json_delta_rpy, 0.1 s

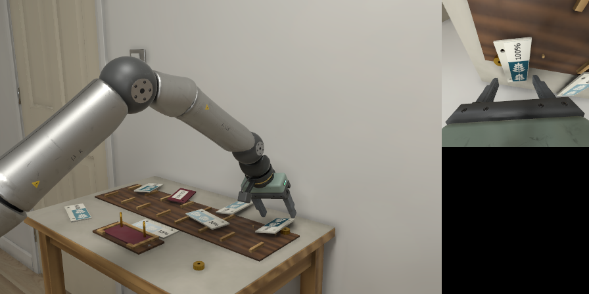R 765 -107 44, 50 -6 -86, -17 97 -17, 74. Base. Camera -134 -690 466, 74 64 -22, 65 -76 -1

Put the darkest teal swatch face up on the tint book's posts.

{"arm": {"position": {"x": 1.1, "y": 0.4, "z": -6.0}}}
